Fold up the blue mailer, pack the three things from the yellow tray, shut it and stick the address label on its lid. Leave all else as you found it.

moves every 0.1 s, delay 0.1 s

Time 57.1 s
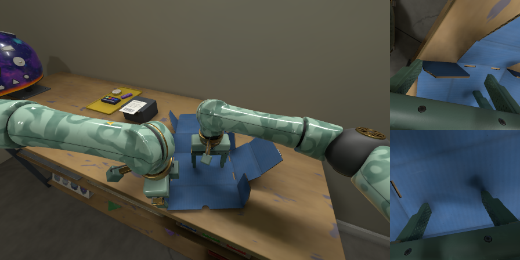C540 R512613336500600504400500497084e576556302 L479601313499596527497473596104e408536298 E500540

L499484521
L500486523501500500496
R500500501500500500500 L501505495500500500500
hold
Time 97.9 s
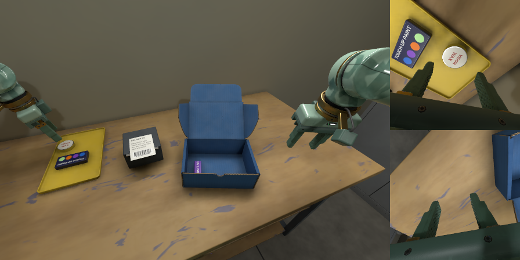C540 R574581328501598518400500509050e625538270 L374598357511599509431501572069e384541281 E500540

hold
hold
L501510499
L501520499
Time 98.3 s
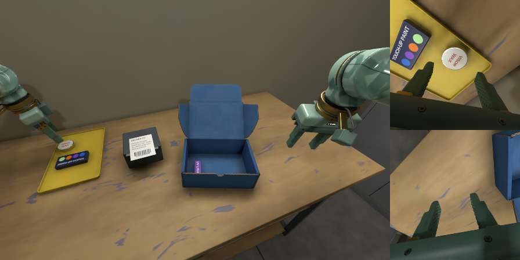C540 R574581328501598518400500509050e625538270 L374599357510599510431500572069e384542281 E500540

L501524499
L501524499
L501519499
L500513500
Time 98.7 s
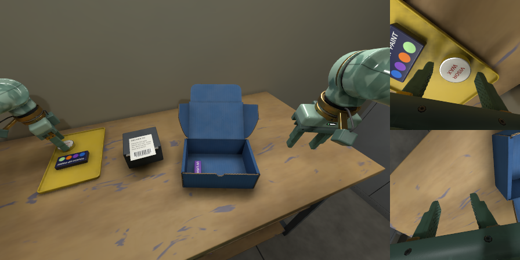C540 R574581328501598518400500509050e625538270 L375610356510599509431500572069e384546281 E500540

L500507500
L500502499500500500480
hold
hold
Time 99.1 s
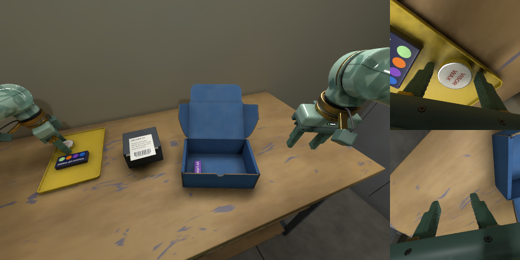C540 R574581328501598518400500509050e625538270 L375613356510599509431500572054e385548281 E500540

hold
L500497500
L500488500500500500496
L500475499
L500459499
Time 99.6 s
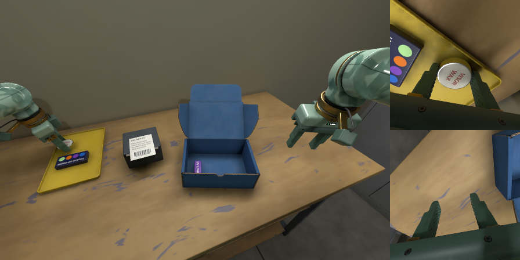C540 R574581328501598518400500509050e625538270 L375611356510599509431500572052e385547281 E500540

L503446498e497474497
L515443495500498500500e493471492
L529450491499495500500e492475489
L545468486499493500500e490482487
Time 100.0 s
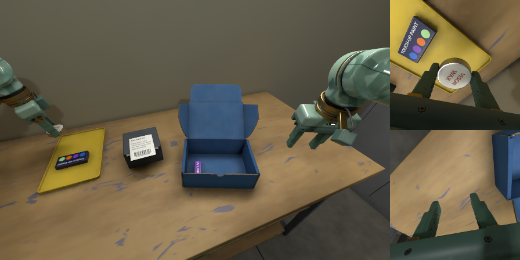C540 R574581328501598518400500509050e625538270 L377590356510599510430500571052e382537279 E500540

L557486483499491499500
L563497481499490499500
L566501481499489499500
L566501481499489499500
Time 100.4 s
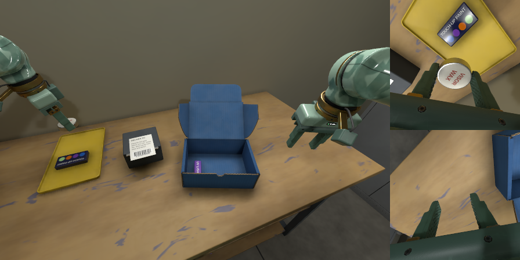C540 R574581328501598517400500509050e625538270 L400581350508599511421499561052e378532273 E500540

L565501481499490499500
L565501481499490499500
L565501481499490499500
L566501481499489499500e523484519
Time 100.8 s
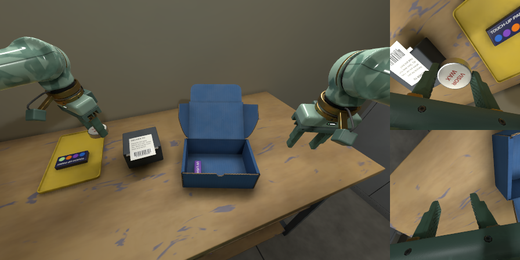C540 R574581328501598518400500509050e625538270 L428581342506599513412499548052e382528277 E500540

L565501481499489499500
L565501484499490499500
L566501488500490499500
L567501494500489500500
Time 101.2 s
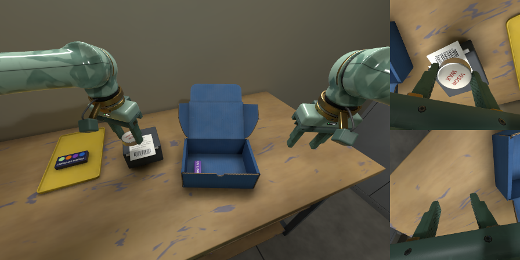C540 R574580328501598518400500509050e625538270 L456581335504599513406500533052e395521286 E500540

L566501501500489500500
L566502508500490499500
L566502513500490499500
L565501515500490499500
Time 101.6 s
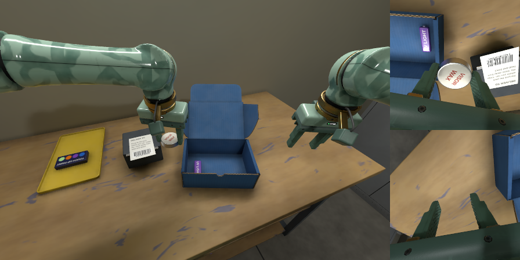C540 R574580328501598518400500509050e625538270 L484582335502599513402499517052e419517297 E500540

L562503514501490499500
L545512511501493499500
L526519507501496499500
L511514503
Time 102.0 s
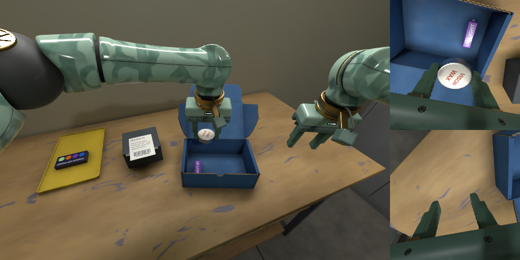C540 R574581328501598518400500509050e624538270 L509585341500599513400499504052e445520300 E500540

hold
hold
hold
L499513500
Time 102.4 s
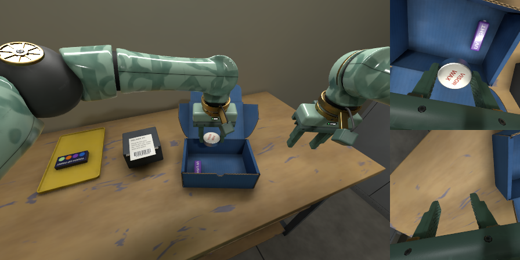C540 R574580328501598518400500509050e625538270 L512588342500599514400500502052e449522301 E500540

L499526499
L499536499
L499539500
L500535500
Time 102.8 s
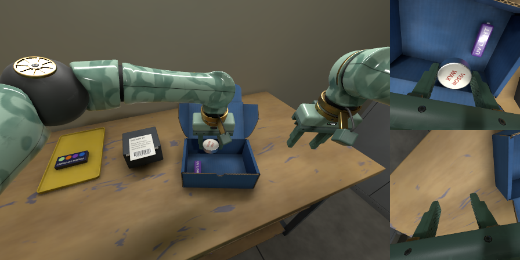C540 R574581328501598518400500509050e625538270 L512598342500599514400500502052e449528302 E500540

L500528499
L500520499
L500513499500500500510
L500506500
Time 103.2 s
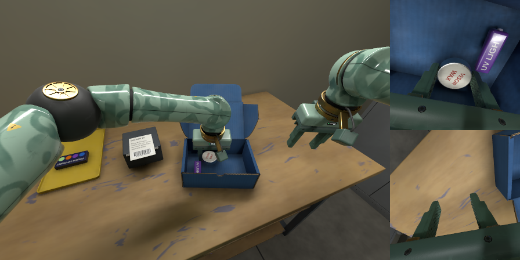C540 R574580328501598518400500509050e625538270 L512611342500599514400500502052e450536303 E500540

L500502500
hold
hold
hold
L499487499e498489499
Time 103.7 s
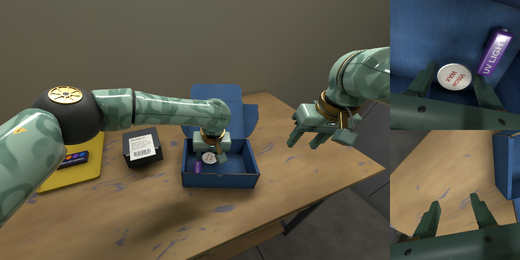C540 R574581328501598518400500509050e625538270 L512613342500599513400500502062e450537303 E500540

L499472499e496479498
L500455500
L498444499
L484444495500504500500
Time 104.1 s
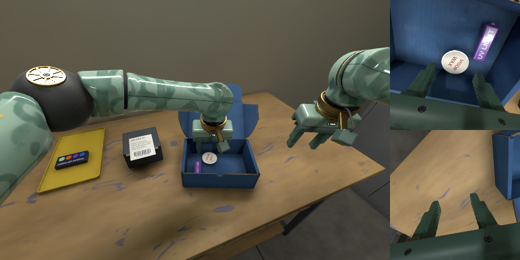C540 R574581328501598518400500509050e625538270 L512599342500599514400500502062e449530302 E500540

L468455490500509500500
L451474487500514500500
L439490485500517500500
L433498484499519500500
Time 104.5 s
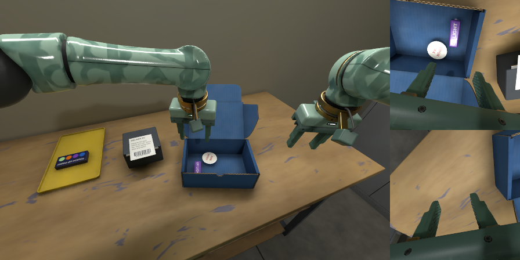C540 R574581328501598518400500509050e625538270 L495583338503599514402500518062e433518300 E500540

L432499485499519500500
L432500490500519501500
L432500494500519501500
L432501499499519501500
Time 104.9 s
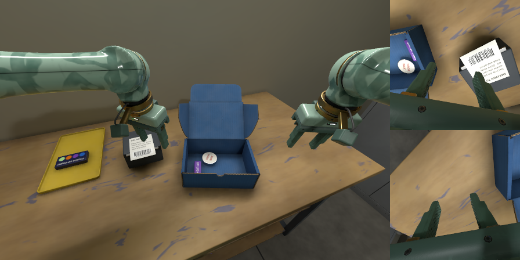C540 R574581328501598518400500509050e625538270 L467582333507599513411500545062e403521292 E500540

L431502504500520501500
L432502507500519501500
L431502508500519501500
L432502508500519501500e476512474
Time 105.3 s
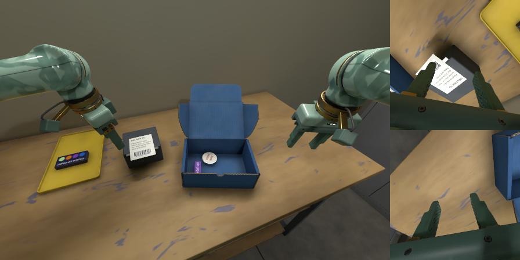C540 R574581328501598518400500509050e625538270 L437583335510599510427500569062e383529278 E500540

L432502508500519501500e482508478
L432501508501519500500
L434503508501518500503
L441515507500516501500
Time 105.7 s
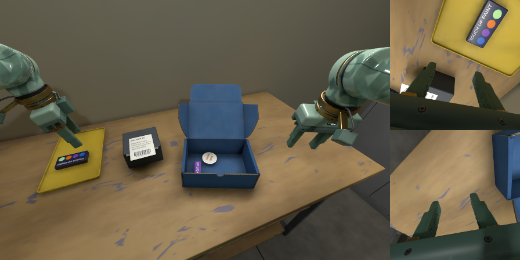C540 R574581328501598518400500509050e625538270 L407584338513599507450500587064e374534268 E500540

L453527506500513501500
L472534503501507501500
L490534501
L499522500
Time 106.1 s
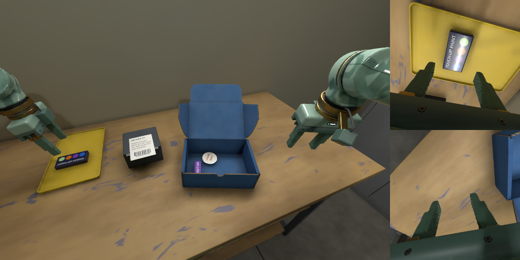C540 R574581328501598518400500509050e625538270 L391595340514599505465501594065e373540266 E500540

L501507500500500501500
hold
hold
L501509500
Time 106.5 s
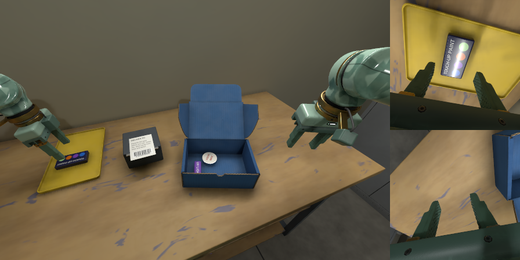C540 R574581328501598518400500509050e625538270 L391599340513599505465500594065e372542266 E500540

L501519500
L501524500
L500523500
L500519499
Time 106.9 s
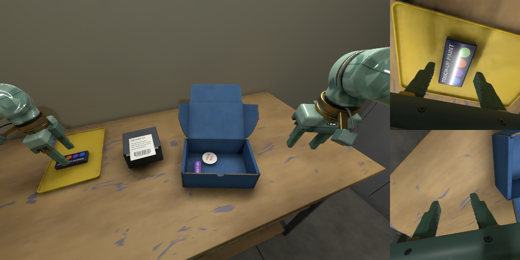C540 R574581328501598518400500509050e625538270 L391607340513599504465501594065e373544266 E500540

L500514499e501501502
hold
L501501500501500500480
hold
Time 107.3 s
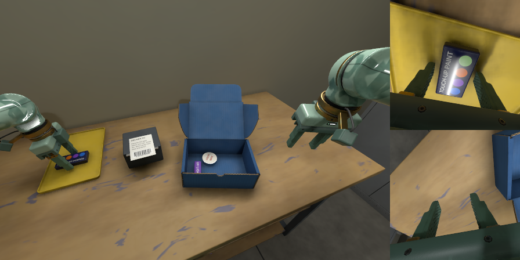C540 R574581328501598518400500509050e625538270 L391612340513599505465500594065e373546267 E500540

hold
hold
L500498499
L500488499500500500495
L500476500
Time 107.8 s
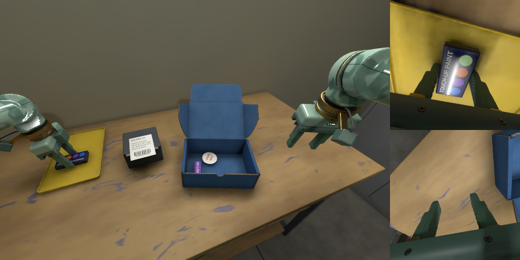C540 R574581328501598518400500509050e625538270 L391612340513599505465500594049e373546267 E500540

L500460499
L502447498
L514443497499497500500
L528449496499493500500
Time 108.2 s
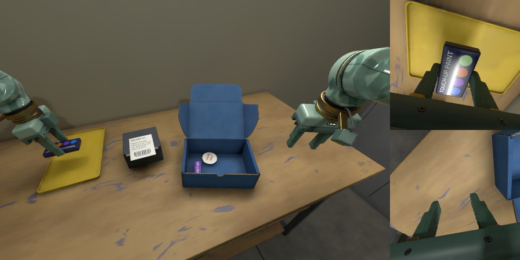C540 R574581328501598518400500509050e625538270 L392593340513599506464499593049e372540266 E500540

L546467494499489500500
L559485492499486500500
L564496491499485499500e510488513
L565499491499484499500
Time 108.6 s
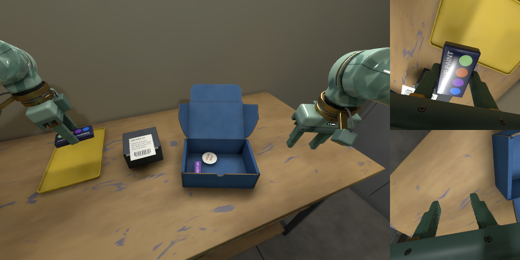C540 R574581328501598518400500509050e625538270 L413581338511599507448500585049e374534268 E500540

L566500491500484499500
L566500491500484499500
L565500490499484499500
L565501491499484499500
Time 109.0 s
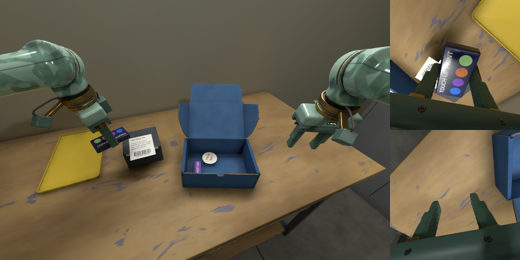C540 R574580328501598518400500509050e625538270 L441581334509599510429500570049e382528277 E500540

L566501493500484500500
L565500495500484500500
L565500497500484499500
L566500499500484499500
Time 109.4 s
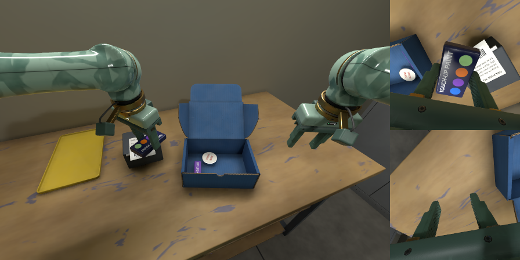C540 R574580328501598518400500509050e625538270 L470582332506599512414500550049e400522290 E500540

L566501502500484499500
L566501504500484499500
L565500504501484500500
L566500504501484500500
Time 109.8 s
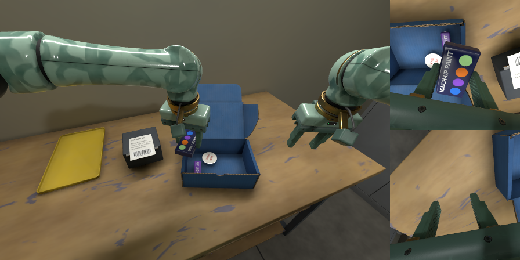C540 R574580328501598518400500509050e625538270 L498582333503599512404500528049e426517299 E500540

L566500504501484499500
L562502504501485499500
L545511503501490499500
L526518502501494499500
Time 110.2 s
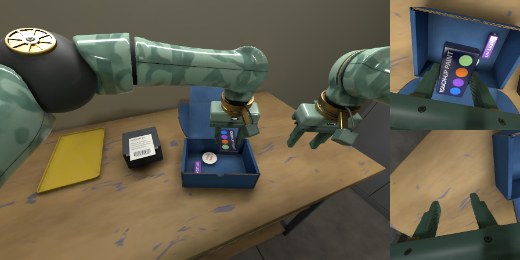C540 R574580328501598518400500509050e625538270 L525583335500599513400499505049e457518298 E500540

L510513501
hold
L500500500
hold
L500502500
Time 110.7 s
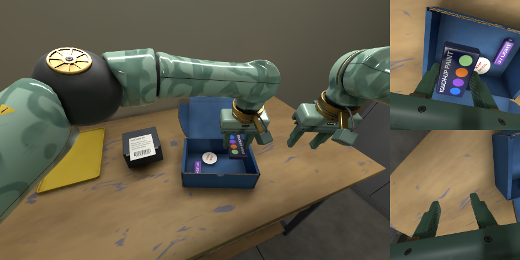C540 R574580328501598518400500509050e625538270 L530588335500599514400500502049e464523297 E500540

L499512500
L499524500
L500534500
L500539500e503520502
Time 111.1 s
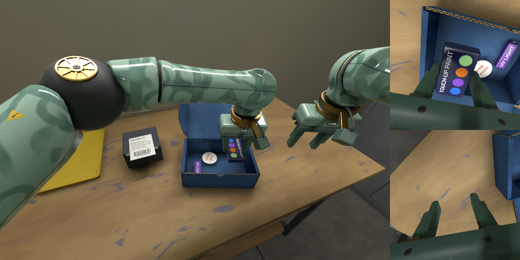C540 R574580328501598518400500509050e625538270 L529594335500599514400500502049e465526298 E500540

L500535499e503518501
L500528499e503516501
L500520499e502511500
L500513500500500500510
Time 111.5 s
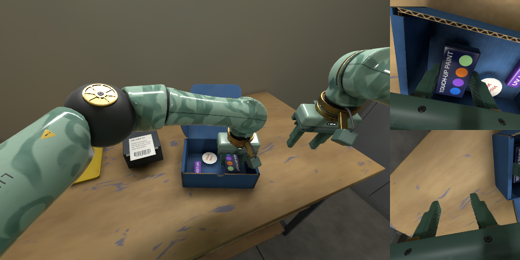C540 R574581328501598518400500509050e625538270 L529609335500599514400500502049e466535299 E500540

L499506500500500500509
hold
hold
hold
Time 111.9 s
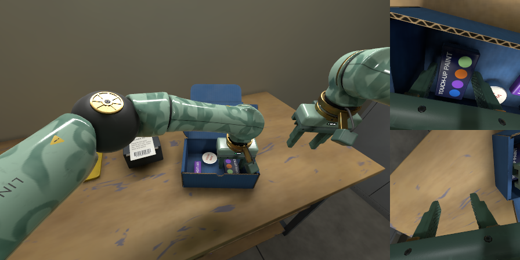C540 R574581328501598518400500509050e625538270 L529613335500599514400500502058e467537299 E500540

hold
R497499503503492501500 L500489500
R494498507506482502495 L500476500
R491497511509471503500 L500460499
R489496514511463504490 L499448499
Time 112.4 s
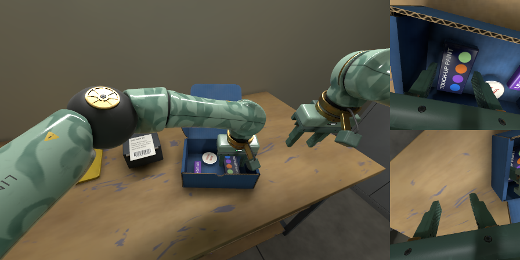C540 R572580329497598522400498496045e625540269 L529608335500599514400500502058e466534299 E500540

R488495515512460505500 L494442502499501499500
R487495514513459505490 L486444507499503497500
R487495514513459505500 L471456515498506495500
R487495513513459505490 L458468521496509493494e453490506
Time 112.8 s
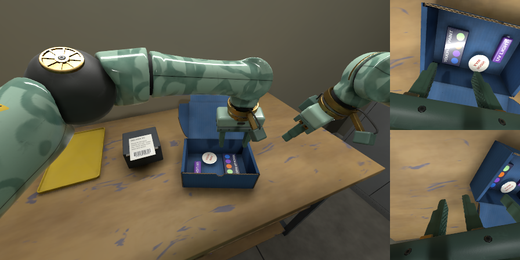C540 R567579336475592530419497441025e627546267 L526585337503599514400502504058e460521298 E500540

R486495513513459505500 L451474525496511492500
R488496511513461504492 L450475526496511492490
R490496508511468504500 L451476525496511492500
R493497505508477503495 L451476525496510492496
